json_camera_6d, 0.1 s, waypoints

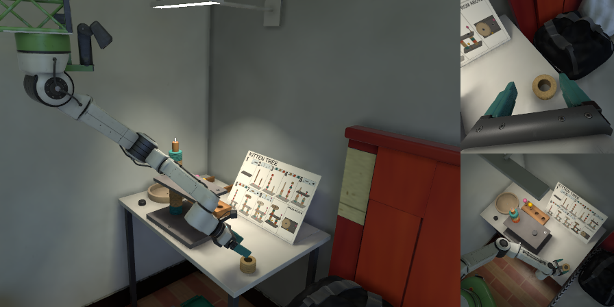R 47 348 1273, 71 57 41, 27 31 -91, 82. Base. Camera 1541, 4 -95 -31
{"arm": {"position": [0.047, 0.348, 1.273], "rotation": [0.647, -0.760, -0.066, 0.271, 0.309, -0.912], "gripper": 0.082}, "base": [0.000, 0.000, 0.000]}

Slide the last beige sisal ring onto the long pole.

{"arm": {"position": [0.056, 0.365, 1.270], "rotation": [0.653, -0.752, -0.088, 0.235, 0.311, -0.921], "gripper": 0.082}, "base": [-0.001, 0.000, 0.000]}
